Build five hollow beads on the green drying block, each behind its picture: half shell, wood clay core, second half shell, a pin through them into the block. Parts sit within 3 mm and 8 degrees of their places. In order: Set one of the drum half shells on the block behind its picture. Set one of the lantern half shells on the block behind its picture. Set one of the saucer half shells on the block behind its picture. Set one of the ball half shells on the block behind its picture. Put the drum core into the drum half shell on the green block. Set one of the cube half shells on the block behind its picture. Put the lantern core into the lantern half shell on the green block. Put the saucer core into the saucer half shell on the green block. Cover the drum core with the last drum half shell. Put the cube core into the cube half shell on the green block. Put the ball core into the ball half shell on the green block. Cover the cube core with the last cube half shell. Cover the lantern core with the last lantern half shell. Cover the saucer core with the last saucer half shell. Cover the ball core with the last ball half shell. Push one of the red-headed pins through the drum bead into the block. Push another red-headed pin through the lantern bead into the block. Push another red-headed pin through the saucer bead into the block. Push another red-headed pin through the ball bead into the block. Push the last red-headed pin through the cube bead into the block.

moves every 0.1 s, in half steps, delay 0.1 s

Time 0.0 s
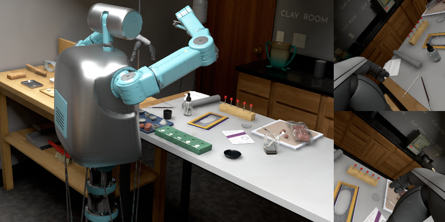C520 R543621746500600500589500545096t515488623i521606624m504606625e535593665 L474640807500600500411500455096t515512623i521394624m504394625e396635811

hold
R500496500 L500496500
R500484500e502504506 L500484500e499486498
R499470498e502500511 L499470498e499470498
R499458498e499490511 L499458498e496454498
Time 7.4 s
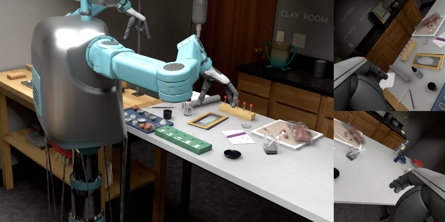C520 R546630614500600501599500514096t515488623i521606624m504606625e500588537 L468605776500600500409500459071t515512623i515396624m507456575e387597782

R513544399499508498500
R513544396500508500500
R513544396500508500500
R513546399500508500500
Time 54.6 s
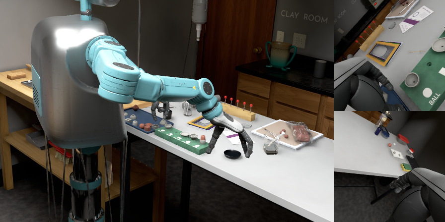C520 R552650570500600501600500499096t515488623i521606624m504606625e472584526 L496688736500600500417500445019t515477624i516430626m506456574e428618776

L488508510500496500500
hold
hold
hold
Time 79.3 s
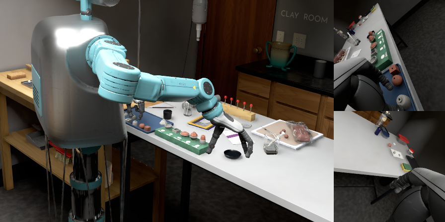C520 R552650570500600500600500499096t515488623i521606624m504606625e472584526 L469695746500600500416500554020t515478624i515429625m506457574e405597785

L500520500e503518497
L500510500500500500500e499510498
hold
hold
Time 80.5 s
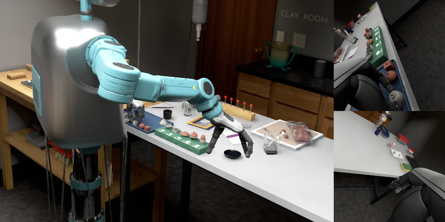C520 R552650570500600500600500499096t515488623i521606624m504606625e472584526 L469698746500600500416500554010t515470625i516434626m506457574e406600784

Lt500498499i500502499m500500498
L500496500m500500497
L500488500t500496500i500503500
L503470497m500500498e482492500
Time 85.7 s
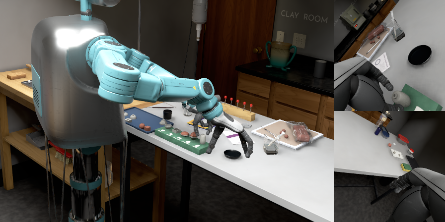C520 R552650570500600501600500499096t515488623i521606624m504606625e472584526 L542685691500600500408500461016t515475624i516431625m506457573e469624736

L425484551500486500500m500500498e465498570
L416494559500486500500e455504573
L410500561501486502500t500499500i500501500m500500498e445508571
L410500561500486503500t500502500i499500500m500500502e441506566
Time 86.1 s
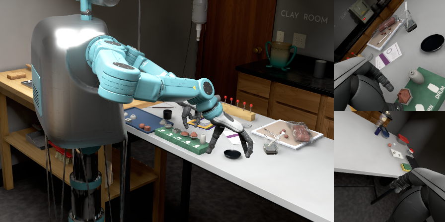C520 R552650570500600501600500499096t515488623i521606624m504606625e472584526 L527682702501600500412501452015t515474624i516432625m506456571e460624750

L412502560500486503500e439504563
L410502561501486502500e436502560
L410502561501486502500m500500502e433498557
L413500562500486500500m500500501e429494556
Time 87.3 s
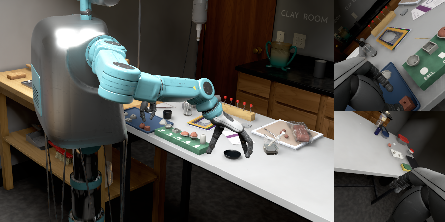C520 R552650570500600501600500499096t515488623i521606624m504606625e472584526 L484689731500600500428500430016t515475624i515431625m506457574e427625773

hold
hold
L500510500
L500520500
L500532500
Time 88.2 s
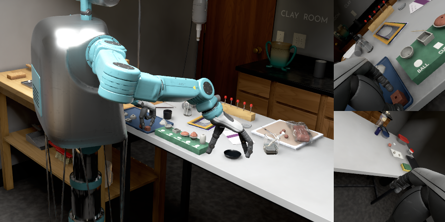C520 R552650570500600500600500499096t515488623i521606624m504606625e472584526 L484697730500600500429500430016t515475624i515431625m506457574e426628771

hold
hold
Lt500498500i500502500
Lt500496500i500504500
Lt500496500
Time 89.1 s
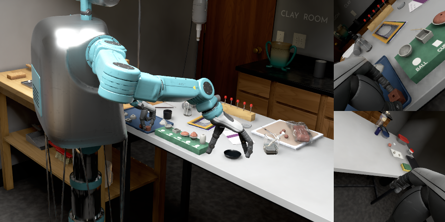C520 R552650570500600500600500499096t515488623i521606624m504606625e472584526 L484698730500600500429500430009t515470624i515436625m506457574e426628771

Lt500498499i500503499
Lt500496499i500504499m500500497
L500496500t500495499e507494502
L502490499t500494499i500505499m500500497
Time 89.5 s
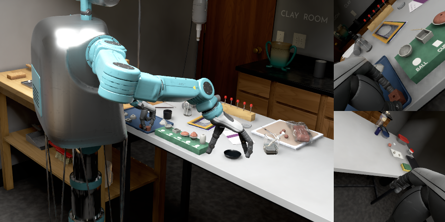C520 R552650570500600500600500499096t515488623i521606624m504606625e472584526 L484698730500600500429500430008t515470624i515438625m506457573e427628771

L503474497m500500497
L512458495500500497500m500500497
L538450486501500492500m500500497
L566454472501500486500
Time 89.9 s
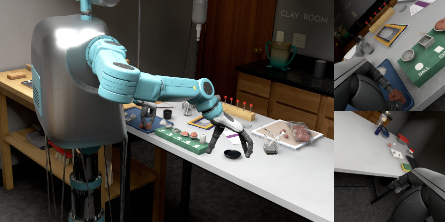C520 R552650570500600500600500499096t515488623i521606624m504606625e472584526 L486692730501600500429501430008t515470624i515438626m507456569e429626771

L589470466500500484500m500499498e562506471
L598488461500502484500e565510462
L592498463500502482500e557512459
L578500468500500482500
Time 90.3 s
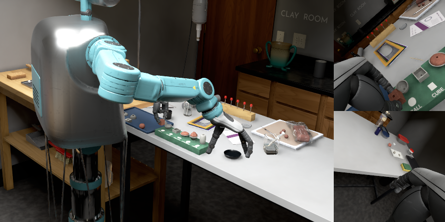C520 R552650570500600500600500499096t515488623i521606624m504606625e472584526 L505687722512599500429509431008t515470624i515438626m507456567e442628764

L555500479498500483500
L535500486500502484500
L516500494
L503502497499500496500
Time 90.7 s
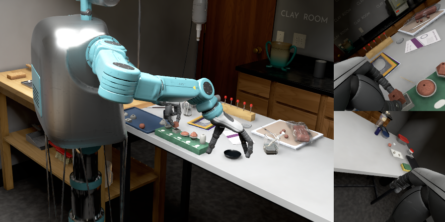C520 R552650570500600500600500499096t515488623i521606624m504606625e472584526 L516687718524597500430517431008t515470624i515438626m507455567e445630760

hold
hold
L500500500
L500504500502500499500
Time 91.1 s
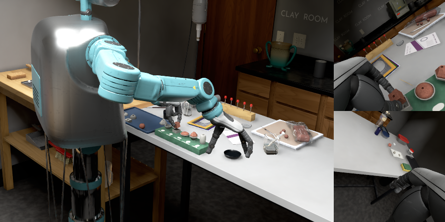C520 R552650570500600500600500499096t515488623i521606624m504606625e472584526 L516687718525597499430517431008t515470624i515438626m507455567e445630760

L500510500500498497500
L498512501
L498510501499498498500
L498506501
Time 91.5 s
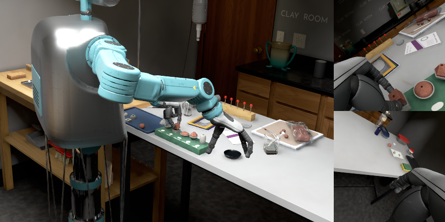C520 R552650570500600500600500499096t515488623i521606624m504606625e472584526 L516689718526597499431518430008t515470624i515438626m507455567e444632759

L497504500501500502500
L497502500502500509500
L502500499500500518500
L507502499500500524500
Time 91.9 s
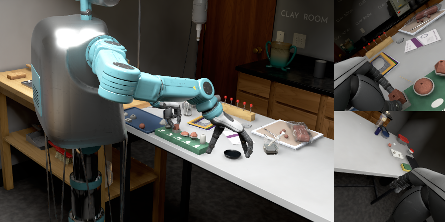C520 R552650570500600500600500499096t515488623i521606624m504606625e472584526 L515689718520598500430514430008t515470624i515438626m507455567e446631758

L510504499501500528500
L510506499501500526500
L507506499500500516500e522490489
L504508499499500508500
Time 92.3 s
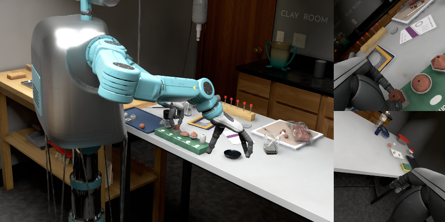C520 R552650570500600500600500499096t515488623i521606624m504606625e472584526 L517691718504600500429503430008t515470624i515438626m507455567e451629756

L501510502
L501506502
hold
hold
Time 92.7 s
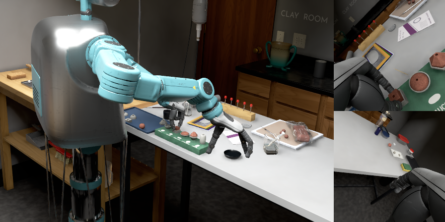C520 R552650570500600500600500499096t515488623i521606624m504606625e472584526 L517692718502600500429501430008t515470624i515438626m507455567e451629755

Lt501496499i501504499
Lt500499500i500501500
Lt500501500i500499500
Lt500501500i500499500
Lt500502500i500498500
Lt500503500i500497500
Lt500505500i500494500m500500501
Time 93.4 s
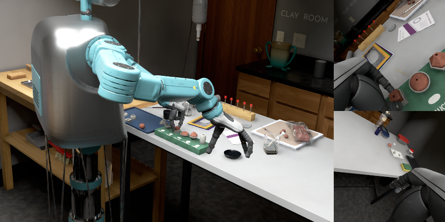C520 R552650570500600500600500499096t515488623i521606624m504606625e472584526 L517692718502600500429501430011t515472624i515436626m507455567e451629755

Lt500503500i500496500m500500502
Lm500499503
Lm500500502
Lm500500502
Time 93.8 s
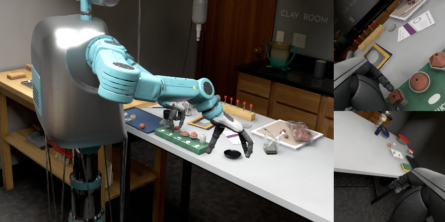C520 R552650570500600500600500499096t515488623i521606624m504606625e472584526 L517692718502600500429501430017t515475624i515431626m507455569e451629755

Lm499500502
hold
Lm500500502
Lm500500502
hold
L500496500500504500500t500503500i500497500m500500501
L497486503500510500500m500501501
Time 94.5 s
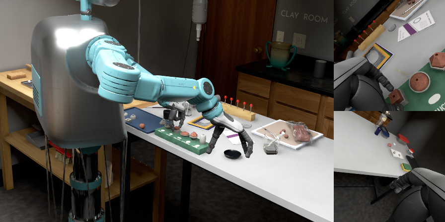C520 R552650570500600500600500499096t515488623i521606624m504606625e472584526 L517692718502600500428501430018t515476624i516431626m506455573e451629756

L490480506500520500500
L479478510500530500500m500501501
L466482516500536500500
L456488522500538500500
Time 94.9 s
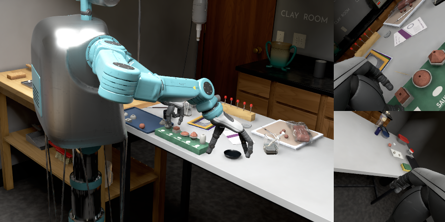C520 R552650570500600501600500499096t515488623i521606624m504606625e472584526 L513688720502600500416502445021t515478624i516428626m506456574e446625763

L450494525501540502500e445466555
L446496526501540502500
L444498527500540500500
L444500527498540501500
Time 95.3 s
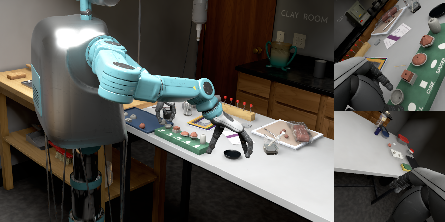C520 R552650570500600501600500499096t515488623i521606624m504606625e472584526 L502687725502600500404502472021t515478624i516428626m506457574e433618774

L444502527500540503500
L444500527500538500500
L446500526500538500500
L447502524500540500500
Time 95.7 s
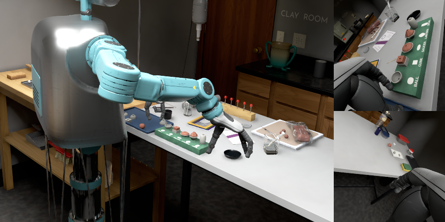C520 R552650570500600501600500499096t515488623i521606624m504606625e472584526 L490687731501600500400501500021t515478624i516428626m506457574e418611781

L451504523500540503500
L457504521500540503500
L466506519500538500500e477462510
L472510514500538500500e491466508
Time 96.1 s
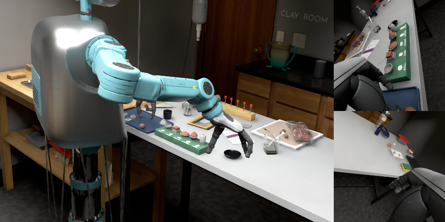C520 R552650570500600501600500499096t515488623i521606624m504606625e472584526 L481688735501600500404501528021t515478624i516428626m506457574e409604784

L481512508500540503500e507474505
L490512503500540503500e524474503
L498506501500532500500e528476502
L501502502
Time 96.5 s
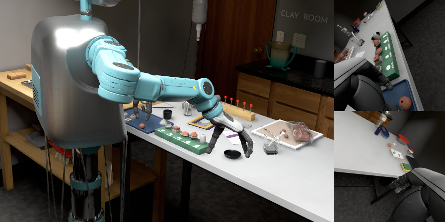C520 R552650570500600500600500499096t515488623i521606624m504606625e472584526 L478689736500600500415500553021t515478624i516428626m506457574e412598784

hold
hold
hold
L500510500
L500520500
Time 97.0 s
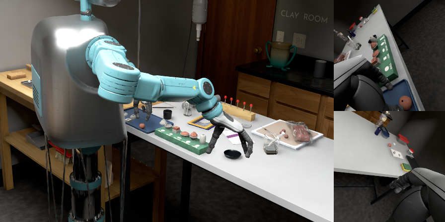C520 R552650570500600500600500499096t515488623i521606624m504606625e472584526 L478690736500600500416500554021t515478624i516428626m506457574e413598784

L500532500
L500538500
L499534498
L500522500
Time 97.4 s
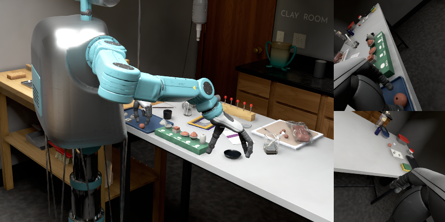C520 R552650570500600500600500499096t515488623i521606624m504606625e472584526 L478697736500600500416500554021t515478624i516428626m506457574e414603784

L500510500
hold
hold
Lt500497500i499504500
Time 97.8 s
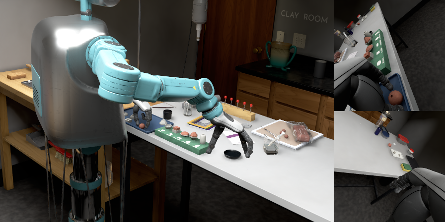C520 R552650570500600500600500499096t515488623i521606624m504606625e472584526 L478698736500600500416500554021t515478624i516428626m506457574e415604783

Lt500495500i499507500
Lt500495500
Lt500495500i500508500
Lt500496500i501508500
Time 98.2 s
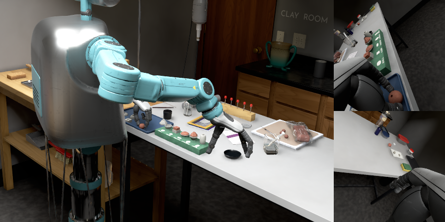C520 R552650570500600500600500499096t515488623i521606624m504606625e472584526 L478698736500600500416500554013t515473625i515435626m506457574e415604783

Lt500499500i501504499
Lt500498499i501504498m500500499
L498496501m500500498
L500490500i500502499m500500497
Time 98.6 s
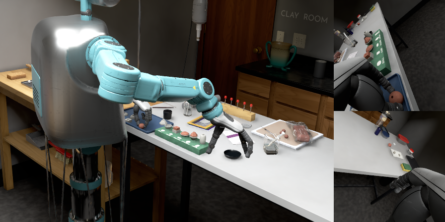C520 R552650570500600500600500499096t515488623i521606624m504606625e472584526 L478698736500600500416500554013t515474625i516437625m506456573e414603783

L503478500500490500500
L506470498501478502500
L517462496501468502500
L532458491500464500500
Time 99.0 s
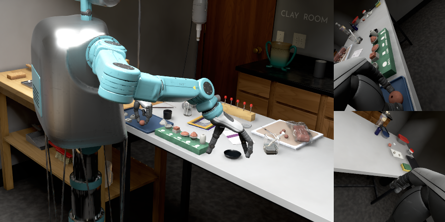C520 R552650570500600500600500499096t515488623i521606624m504606625e472584526 L480692736499600500409499542013t515474624i515437625m506456571e411604783

L549464487500462500500
L562474481500460500500
L570486477500460500500
L570494477500460500500
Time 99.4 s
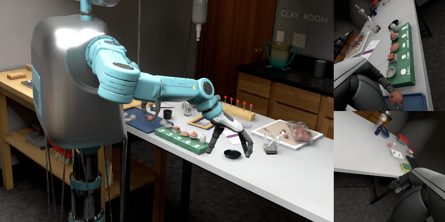C520 R552650570500600500600500499096t515488623i521606624m504606625e472584526 L491687732499600500401499515013t515474624i515436625m506456571e418609781

L567500479502460499500
L561502482502460499500
L549504484502460499500e556528470
L539504487500460500500
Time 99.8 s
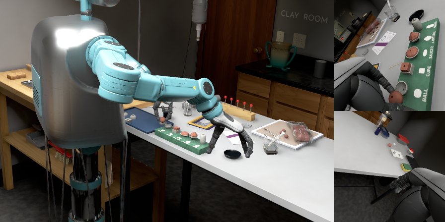C520 R552650570500600500600500499096t515488623i521606624m504606625e472584526 L504687728499600500401499486013t515474624i515436625m506456571e431617776

L525506492500462500500
L515506495500464500500
L506504498502476499500
L502502499
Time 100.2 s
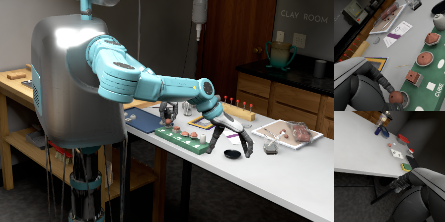C520 R552650570500600500600500499096t515488623i521606624m504606625e472584526 L508688727499600500407499462013t515474624i515436625m506456571e437621771

Lt501497500m500500499
hold
hold
L503502500497500505500
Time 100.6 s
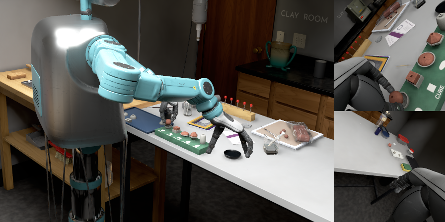C520 R552650570500600500600500499096t515488623i521606624m504606625e472584526 L508688727499600500408499462013t516474625i515436625m506456570e437622771

L506506500496500511500
L506512500497500508500
L502518499498500504500
L499518498
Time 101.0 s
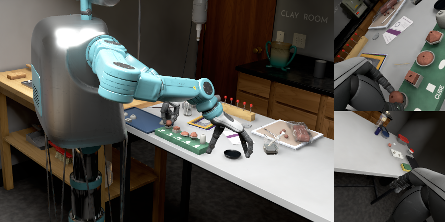C520 R552650570500600500600500499096t515488623i521606624m504606625e472584526 L509690727494600498408494462013t516474625i515436625m506456570e438622770

L499512498
L500506500t500499500i500501500
Lt500501500i500499500
Lt500502500
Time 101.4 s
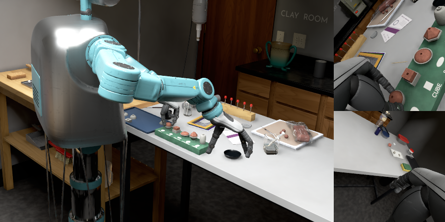C520 R552650570500600500600500499096t515488623i521606624m504606625e472584526 L509692727494600498408494462014t516475625i515436626m506456570e438622769

Lt500502500i500498500
Lt500503500i500497500
Lt500505500i500492500m500500501
Lt500504500i500492500m500500502
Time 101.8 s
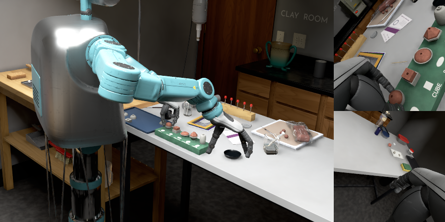C520 R552650570500600500600500499096t515488623i521606624m504606625e472584526 L509692727494600498408493462019t515478625i515433625m506456570e438623769

Lt500501500i500495500
Lm500500502
Lm500500502
Li500501500
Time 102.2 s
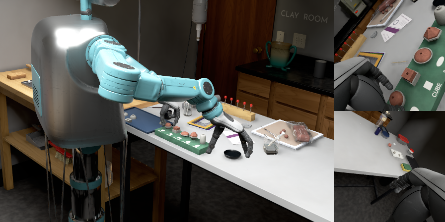C520 R552650570500600500600500499096t515488623i521606624m504606625e472584526 L509692727494600498408493462022t515479625i515428626m506457574e438623769

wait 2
L498488501500506500500
L491476505500514500500t500499500
L472468516499526498500e465464536
L450470530500534497500e438454548
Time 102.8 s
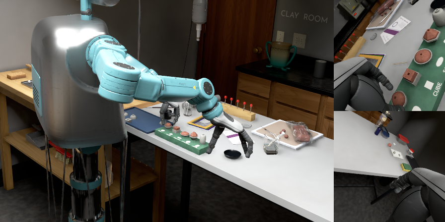C520 R552650570500600501600500499096t515488623i521606624m504606625e472584526 L507689728494600498405494468021t516479625i515428626m506456574e435619773

L430480542500538497500
L420492548499540498500
L417498550499540498500
L417498550499540498500
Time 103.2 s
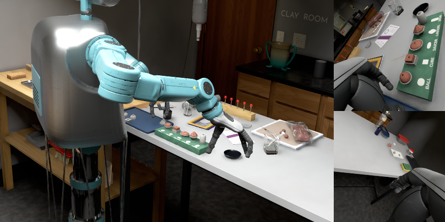C520 R552650570500600501600500499096t515488623i521606624m504606625e472584526 L493685737496600500400496496021t516478625i515428626m506456574e415609782

L415500549499540498500
L415502549499540498500
L419502546499538498500
L423502545499536498500
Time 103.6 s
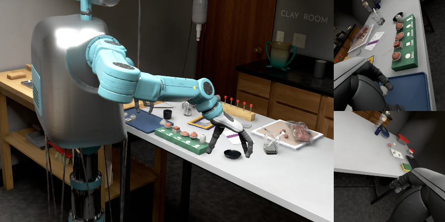C520 R552650570500600501600500499096t515488623i521606624m504606625e472584526 L475685747497600500403497524021t516478625i515428626m506456574e396599784

L436506539499536498500
L451514532500536497500
L464518523502536499500
L478520514500538500500
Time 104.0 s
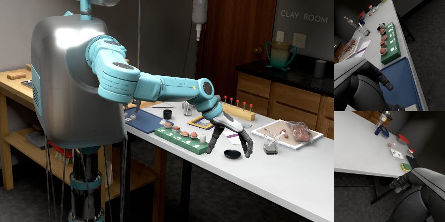C520 R552650570500600501600500499096t515488623i521606624m504606625e472584526 L462687754499600500412499547021t516478625i515428626m506456574e388595782

L491516505499532498500
L499508498499518498500
L499502498
hold
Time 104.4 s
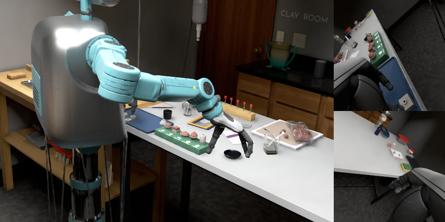C520 R552650570500600500600500499096t515488623i521606624m504606625e472584526 L460690756500600500422500562021t516478625i515428626m506456574e390596783

hold
L500512500
L500524500e520504504
L500538500
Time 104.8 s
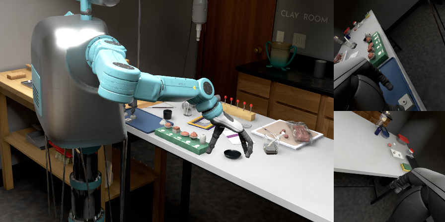C520 R552650570500600500600500499096t515488623i521606624m504606625e472584526 L460691755499600500422500562021t516478625i515428626m506456574e392596783

L501544502
L500538500
L500524500
L500512500
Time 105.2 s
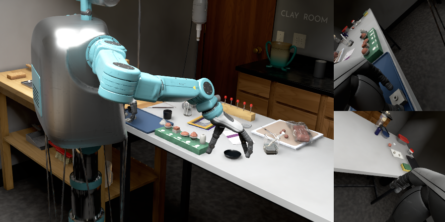C520 R552650570500600500600500499096t515488623i521606624m504606625e472584526 L460699756499600500422500562021t516478625i515428626m506456574e396599784

hold
hold
Lt500496500i500503500
Lt500494500i500505500
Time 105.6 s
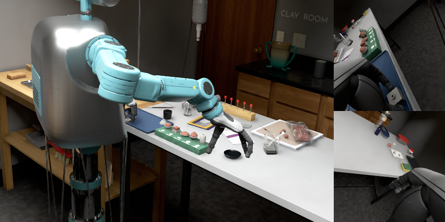C520 R552650570500600500600500499096t515488623i521606624m504606625e472584526 L460700756499600500422500562020t516477625i516429626m506456574e396600784

Lt500494500i500505500
Lt500494500i500505500
Lt500494500i500505500
Lt500498499i500502499
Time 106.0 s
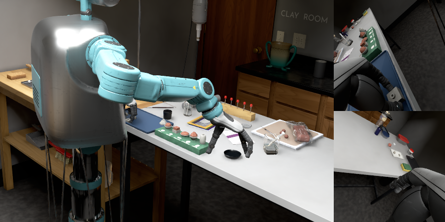C520 R552650570500600500600500499096t515488623i521606624m504606625e472584526 L460700756500600500422500562012t516471625i515433626m506456574e396599784

Lt500495498i501506498m500500499
Lm500500497
Lt500494499i500506499
L500496500t500494499m500500497
L500488500m500500497
